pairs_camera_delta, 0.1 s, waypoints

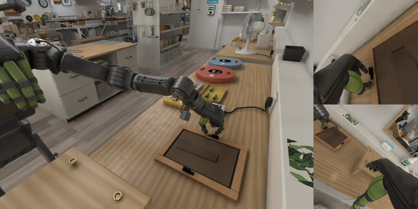R -293 -26 347, 2 86 52, 84 26 -47, 96, tips 15 -12 123, 21 106 124, 4 106 125, -13 107 122, -28 104 102. L 213 105 607, 17 75 64, -96 -3 28, 13, tips 13 -26 124, 15 -66 126, 6 -43 74, -10 -40 66, -22 -39 60. Camera 440, -2 -86 -52

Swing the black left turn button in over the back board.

R: position x=+2 y=+0 z=+0 | L: position x=-3 y=+10 z=+4 rotation rx=+3.1 ry=+13.9 rz=+7.3 grip=-1 thumb thumb_x=+2 thumb_y=-1 thumb_z=+0 index index_x=+0 index_y=+0 index_z=+0 middle middle_x=+0 middle_y=+0 middle_z=+1 ring ring_x=+0 ring_y=+0 ring_z=+0 little little_x=+0 little_y=+0 little_z=+1
